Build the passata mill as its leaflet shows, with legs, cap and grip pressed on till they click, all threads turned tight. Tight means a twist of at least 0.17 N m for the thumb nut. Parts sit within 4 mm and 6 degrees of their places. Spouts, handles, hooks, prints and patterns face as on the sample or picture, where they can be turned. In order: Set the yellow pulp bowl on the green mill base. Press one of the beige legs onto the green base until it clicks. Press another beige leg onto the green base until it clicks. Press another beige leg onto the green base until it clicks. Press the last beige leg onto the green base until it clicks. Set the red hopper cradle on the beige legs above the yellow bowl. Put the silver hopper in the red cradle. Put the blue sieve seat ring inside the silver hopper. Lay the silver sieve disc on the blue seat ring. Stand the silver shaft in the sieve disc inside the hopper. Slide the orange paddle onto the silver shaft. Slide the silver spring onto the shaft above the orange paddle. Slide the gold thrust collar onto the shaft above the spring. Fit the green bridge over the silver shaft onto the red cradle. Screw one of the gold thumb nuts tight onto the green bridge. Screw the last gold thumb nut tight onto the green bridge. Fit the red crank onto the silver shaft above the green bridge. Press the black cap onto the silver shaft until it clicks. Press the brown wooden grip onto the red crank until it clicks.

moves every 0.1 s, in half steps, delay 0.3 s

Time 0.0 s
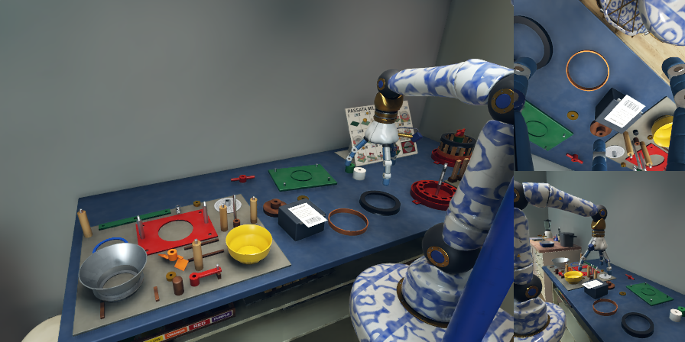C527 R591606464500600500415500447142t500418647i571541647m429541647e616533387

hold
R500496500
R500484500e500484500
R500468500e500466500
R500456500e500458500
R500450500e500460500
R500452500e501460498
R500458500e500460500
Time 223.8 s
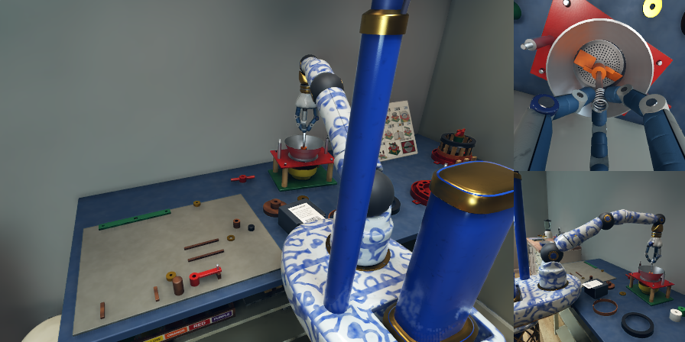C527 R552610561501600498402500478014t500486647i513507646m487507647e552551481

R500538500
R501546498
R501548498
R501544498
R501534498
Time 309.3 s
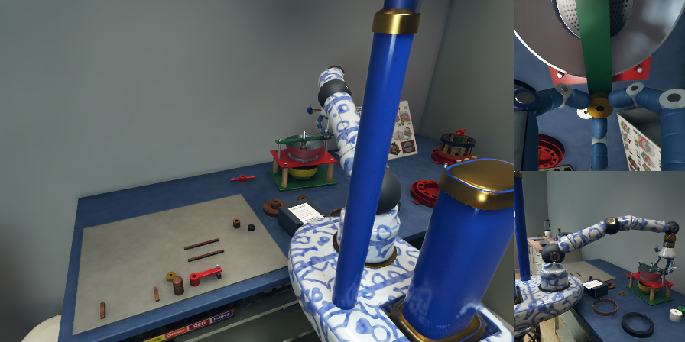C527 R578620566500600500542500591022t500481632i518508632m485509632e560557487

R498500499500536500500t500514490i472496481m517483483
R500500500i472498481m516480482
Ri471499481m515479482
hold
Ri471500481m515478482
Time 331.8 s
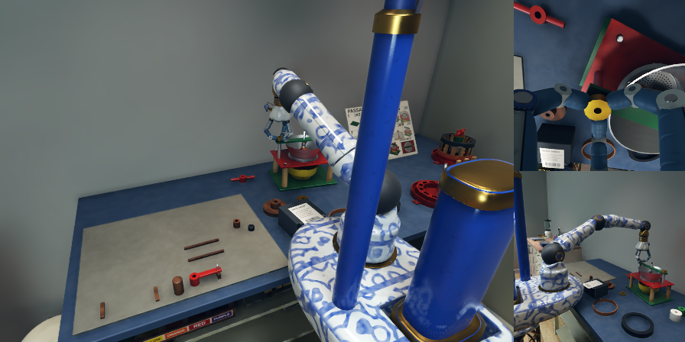C527 R527620555500600500600500501021t500480631i516508632m484508632e529554474

R496504498500606500500
R496504498500596500500
R498504499498578499500
R498504499498544499500
hold
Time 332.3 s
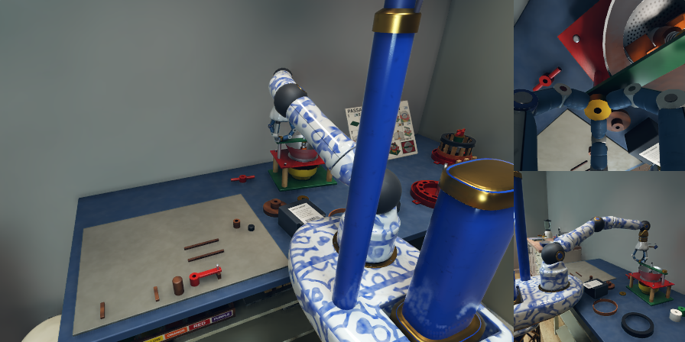C527 R527620554500600501561501421021t500480631i516508632m485508632e526557473

hold
Rt500509495i490494494m508492494
R498504499498498499500t500503498i496498498m503497498
R498504499500496500500t500499500i500500501m500500501
R497504501500490500500t500499500i501500500m499501500
R499504502498466499500t500498500i501501500m498501500
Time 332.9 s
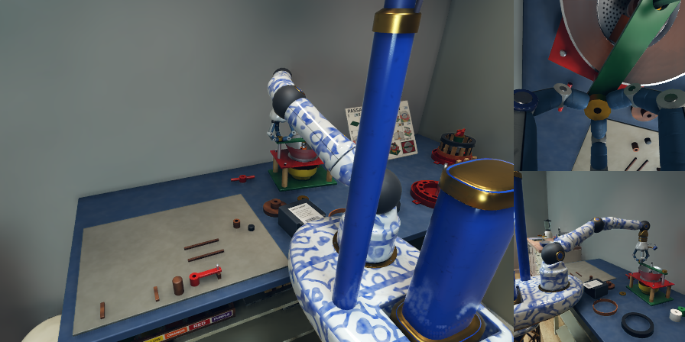C527 R527620554500600501519501402021t500480631i516508632m485508632e525558473

R499504502498438499500t500498500i502501500m498501500
R499502502499416502500t500494501i506503500m494503500e506496501
R502500501499404502500t500496501i506504500m494504500
R502500501500400500500
R501498503502396501500i502502500m498502501
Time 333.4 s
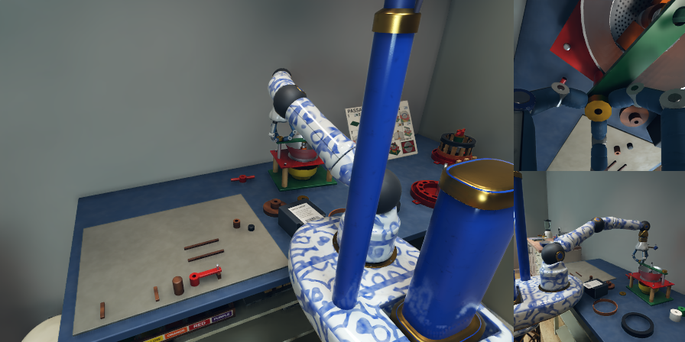C527 R526621554501600500544500410026t500477631i518510632m483509632e526557473

R499498502500396500500
R499500502500398500500i499500500e508496502
R499498502500398500500
R499498502500396500500
R499498502500396500500
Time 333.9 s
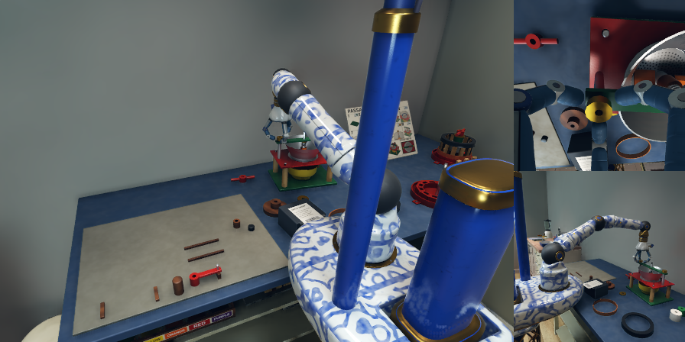C527 R527621555500600500599500485038t500473632i524513632m477513633e529555474

R498500499500396500500
R498500499500398500500
R500500500500398500500t500500501
R498500499500398500500e509494500
R498498499500398500500
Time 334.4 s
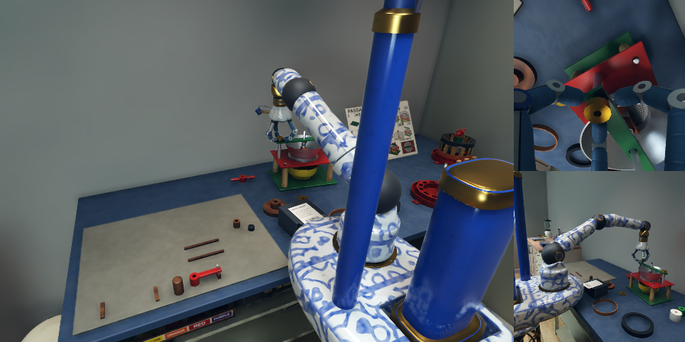C527 R526621555501600500566500575037t500473632i523513632m477513633e532553474

R498498499500398500500
R500498500500398500500
R501500498500398500500
R499500497500398500500e509492500
R501498498500398500500
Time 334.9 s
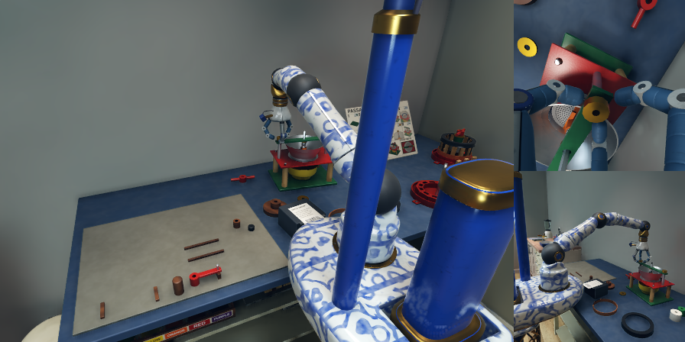C527 R525621555500600500474500597037t500473633i523513632m477513633e535550475

R501498498500396500500
R501500498500396500500
R501500498500398500500
R501500498500398500500
R503498499500396500500e511496501
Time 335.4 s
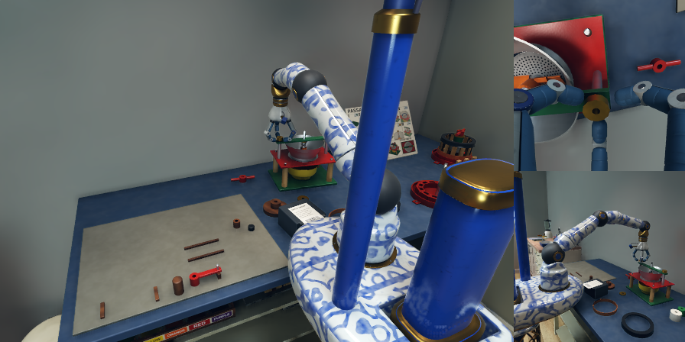C527 R525621555500600500409500540037t500473633i523513632m477513633e539548475

R503498499500398500500
R501500498501398498500
R503498499500396500500
R503498499500400500500
R502500501502412501500
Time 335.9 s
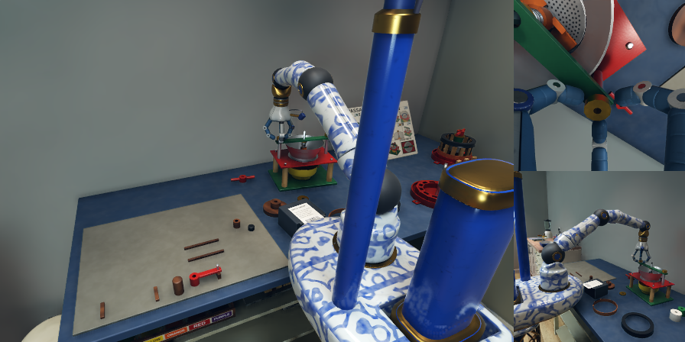C527 R526621554500600500422500437037t500473633i523513632m477513633e543546476

R502500501500428500500
R503500499500460500500
R500500500500486500500
hold
hold
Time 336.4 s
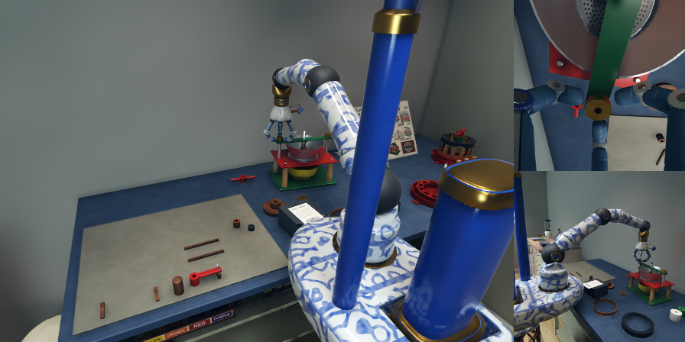C527 R526620554500600500499500400037t500473633i523513632m477513633e548545477

R501500498500502500500t500503500i498499501m503498500
R501500498500504500500t500505500i496498501m505497500
R500500500500504500500t500505500i496497500
R500500500500508500500t500504500i495497500m505497500
R498500499500534500500t500503500i495497500m505497500
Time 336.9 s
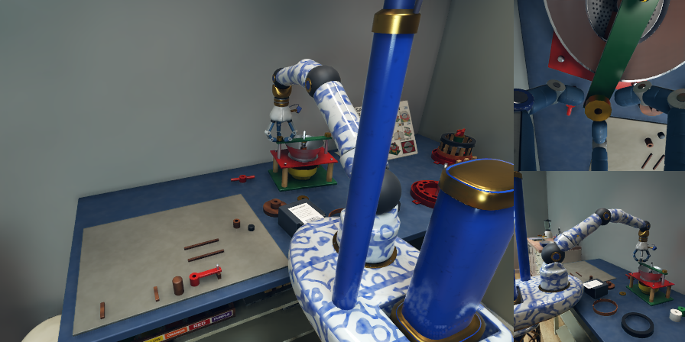C527 R526621554500600500505500400037t500474633i523513633m478513633e548545477

R498500499500562500500t500498500i495497500m502499500
R498500499500582500500i495497499m500500499e480502495
R498500499500596500500t500502498i497498497m503498497
R497500501500602500500t500507496i492496494m509494494
R497500501500602500500t500511494i488494491m513492491
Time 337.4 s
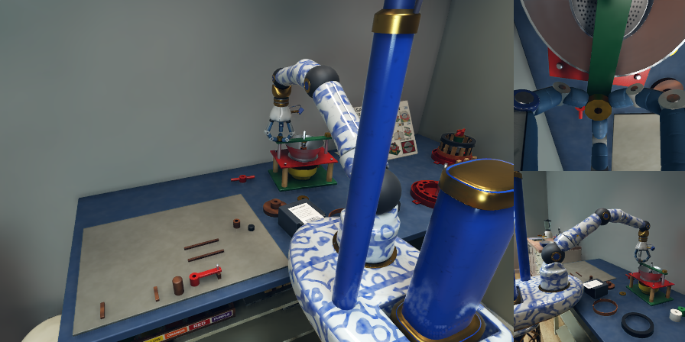C527 R526621554500600500478500402025t500478633i517509634m484510633e547545477

R497498501500602500500i487494491m513492492
R497498501500602500500
R497498501500604500500i488495492m512493492
R497498501500604500500e479510496
R497498501499604502500
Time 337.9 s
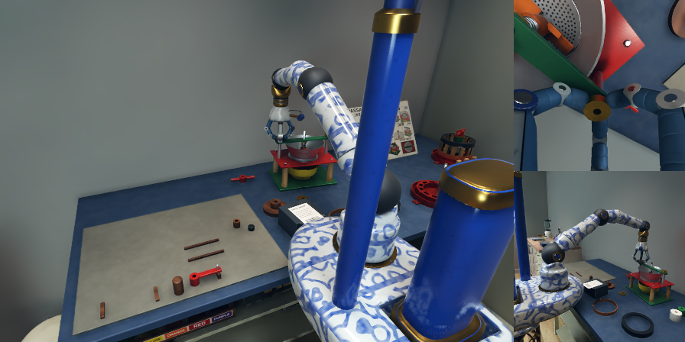C527 R526621554501600500408501462021t500479632i515507632m485509632e542546475

R497498501500602500500
R499498502500602500500
R500498500500602500500
R500498500500602500500
R499498502500602500500e483512498
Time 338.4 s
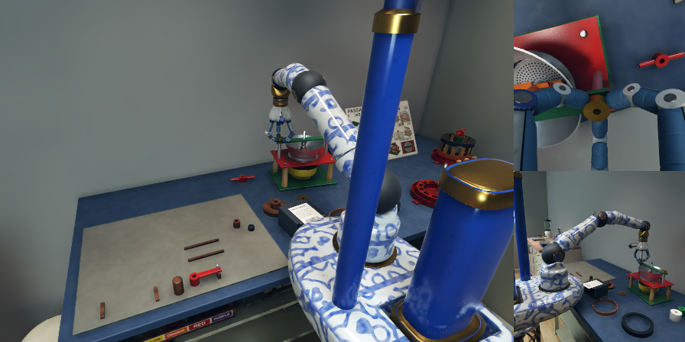C527 R526621555500600500418500557021t500479632i515507632m485509632e538549475

R500498500500602500500i488496493
R500500500500604500500
R498498499500604500500
R498498499500604500500
R500500500500604500500
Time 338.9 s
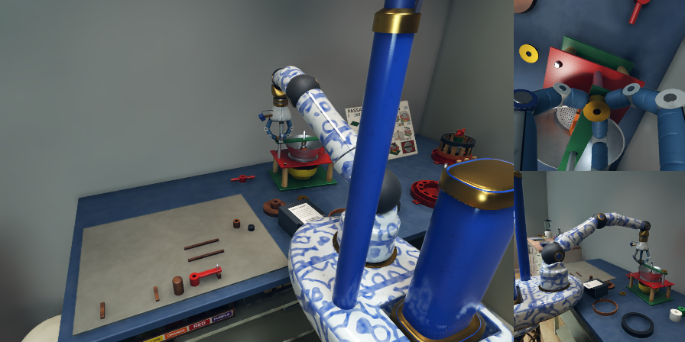C527 R526621555501600500503500600021t500479632i515507632m485509632e534551475

R500500500500602500500e484514496
R501500498500602500500
R499500497500602500500
R499500497500602500500
R499500497500604500500
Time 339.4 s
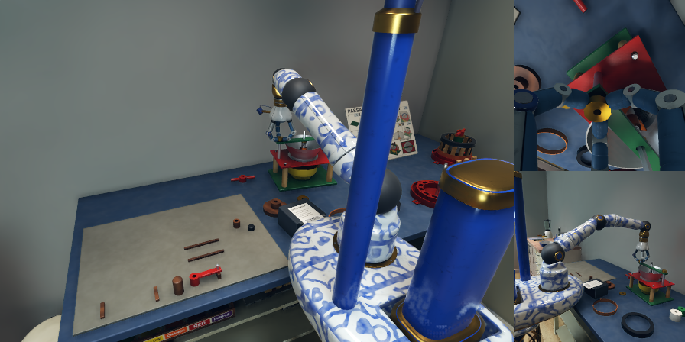C527 R527621555500600500585500552021t500480632i515508632m484510632e531554474

R499500497500604500500
R499500497500602500500t500507496i487496492m513491491e486512497
R499500497500602500500
R499500497500600500500
R497500496500590500500
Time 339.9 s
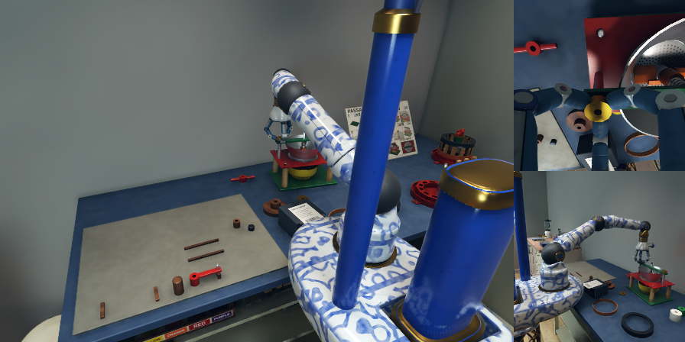C527 R527621555500600500590500457021t500480632i515508632m485510632e528556473

R496500498498572499500
R498500499498542499500
R499500497500514500500
hold
R498500499
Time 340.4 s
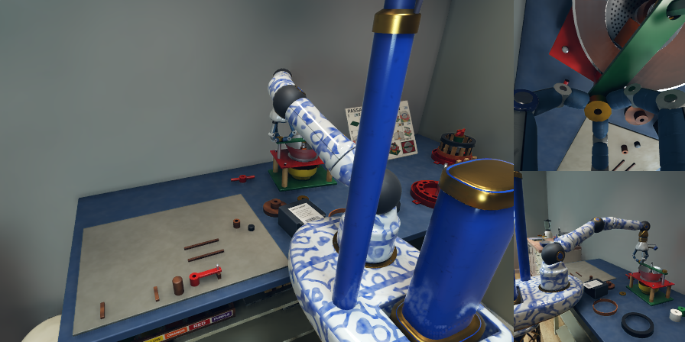C527 R527621555500600500525500403021t500480632i516508632m485510632e525558473

hold
Rt500506497i490497494m509494494
R498500499500498500500t500502499i496499498m504498498
R498500499500496500500t500499500i501500500m499500500
R498500499500494500500t500499500i501500500m499500500
R501500498500490500500t500498500i501501500m498501500
R501500498500466500500t500498500i501501500m498501500e499502502
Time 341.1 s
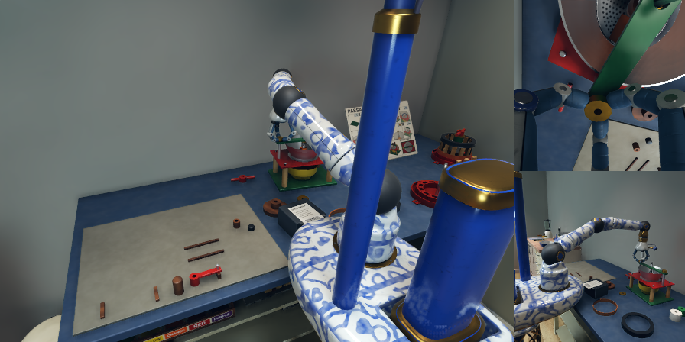C527 R527621554500600500518500402022t500479632i516508632m485510632e525558473

R500500500498438499500t500494500i505504500m494503500
R501500503500416500500i506505499
R503500504500404500500t500497500i506504499m495502500
R502500501500398500500t500501500i502502500
R499498502502398501500
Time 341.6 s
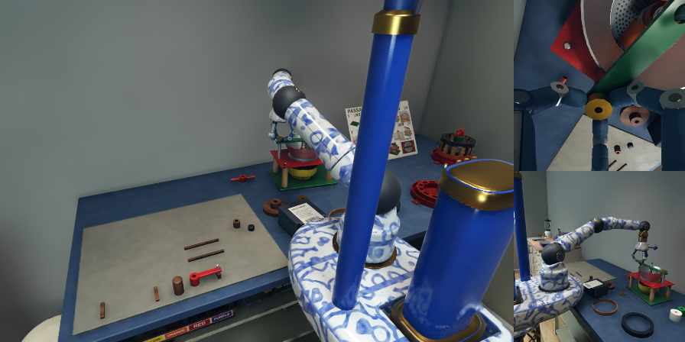C527 R526621554500600500544500410029t500476632i519510633m482511632e525558473

R501498503502398501500t500501500e506492501
R500500500500396500500
R499500502500396500500
R499498502500398500500
R500498500500398500500
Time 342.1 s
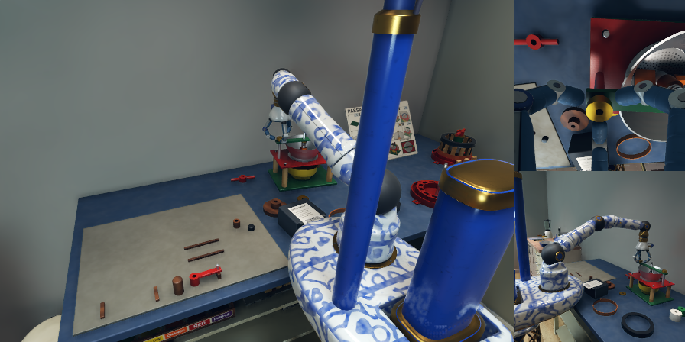C527 R526621555500600500599500485037t500474632i524514633m477513632e528555474

R498500499500398500500
R497498501500398500500
R499498502500396500500e508496502
R498500499500398500500
R499500497500398500500
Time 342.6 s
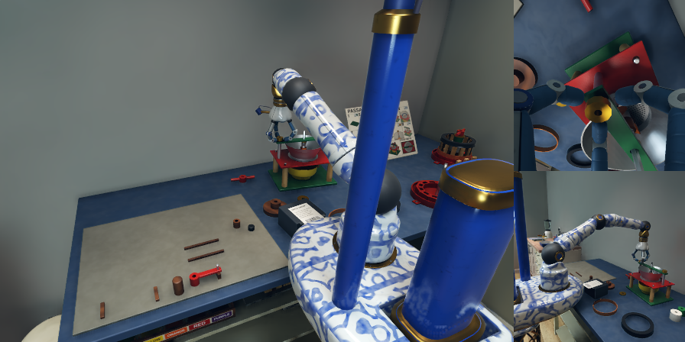C527 R526621555500600500567500575038t500473632i523514633m477513632e532553474

R499498497500398500500
R498498499500396500500
R498500499500398500500
R501500498500398500500
R501498498500398500500e509494500
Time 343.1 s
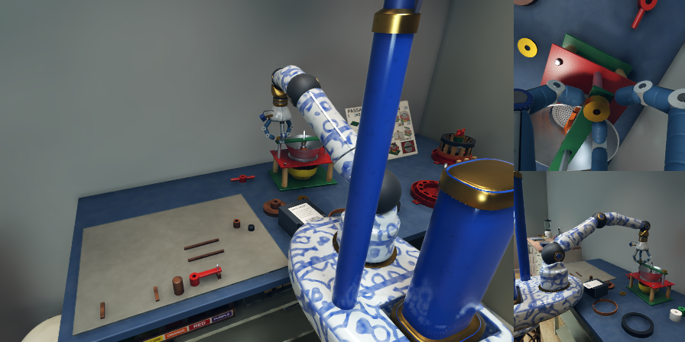C527 R526621555500600500474500596038t500473632i523514633m477513632e535550475

R501498498500396500500
R499500497500398500500
R501498498500398500500
R503498499500398500500
R503500499500398500500
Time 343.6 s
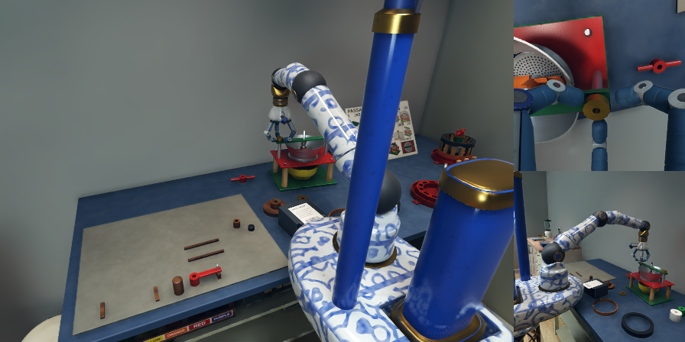C527 R525621555500600500405500531038t500473632i523514633m477513632e539548475

R503500499500396500500
R503498499502396501500
R503498499502398501500e509494500
R503500499500402500500
R500500500501412498500
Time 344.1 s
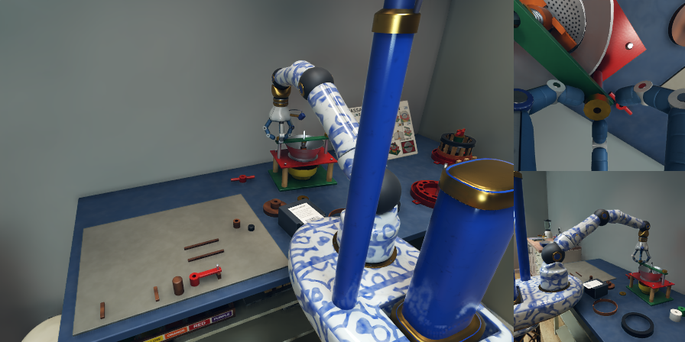C527 R526621554500600500423500437038t500473632i523514633m477513632e544546476

R502500501500426500500
R503500499500458500500
hold
hold
hold
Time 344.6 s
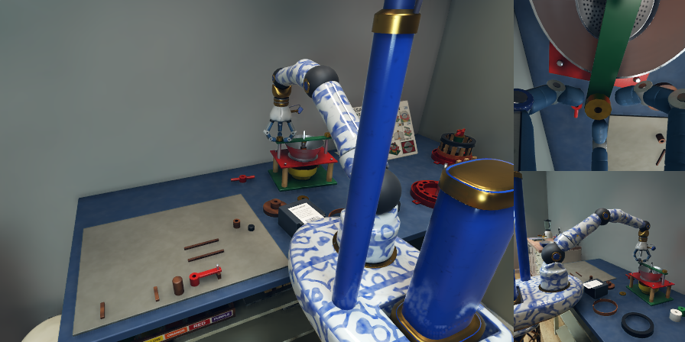C527 R526620554500600500499500400038t500473632i523514633m477513632e547545477

Rt500505500i496497500m504497500
R500498500500502500500
R500498500500504500500i496497500
R498500499500510500500t500503500i495498500m504498500
R498500499500534500500i495498500m504498500
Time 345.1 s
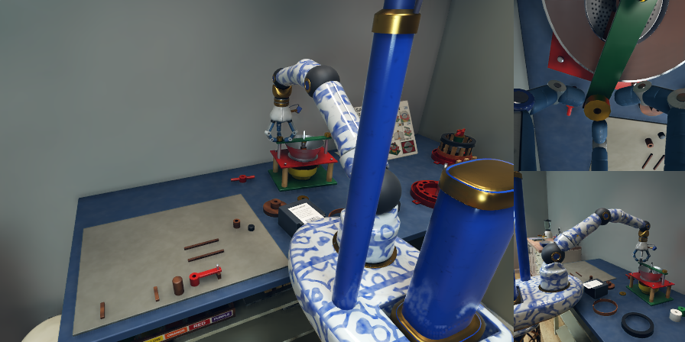C527 R526621554500600500504500400034t500476632i522513633m479512633e548545477

R500500500500560500500t500498500i495498500m504498500
R498500499500582500500i495497500m504497500
R498500499500598500500t500501499i498498498m502498498
R498500499500602500500t500506497i493496495m507496495
R497502501500602500500t500510495i489494491m511494491
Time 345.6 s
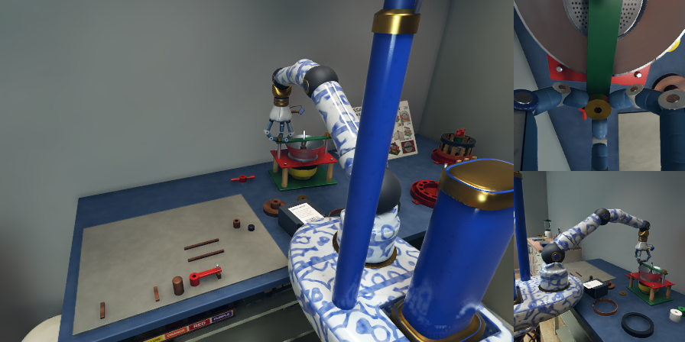C527 R526620554500600500470500404025t500478633i516510633m483510633e546545476

R499500502499602502500t500510495i488494491m512493491e479508498
R499498502499604502500m511493493
R497498501500602500500t500508496i490494493
R498498499500602500500
R497498501500604500500
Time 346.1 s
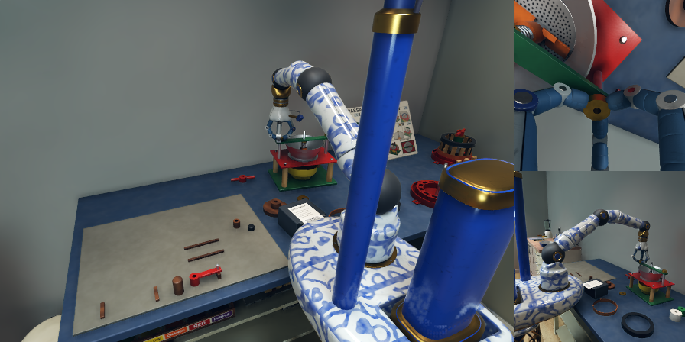C527 R526621554500600500404500472021t500479631i514508632m485509631e542546475

R499500502500602500500
R500498500500602500500
R500498500499602502500
R499500502499602502500e483514498
R499500502500604500500
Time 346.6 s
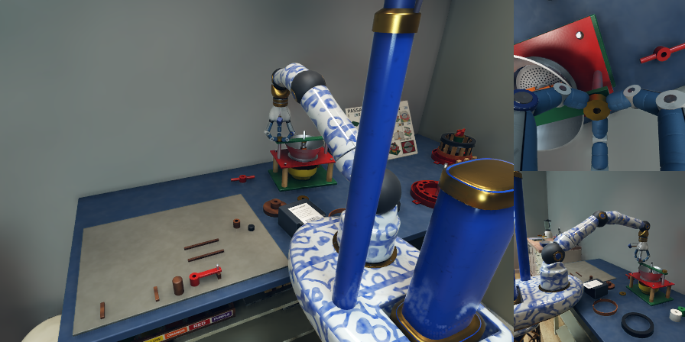C527 R526621555501600500424500565021t500479632i514508632m485509632e538548475

R500500500500602500500
R498500499500604500500
R498500499500604500500
R498500499500604500500
R498500499500602500500
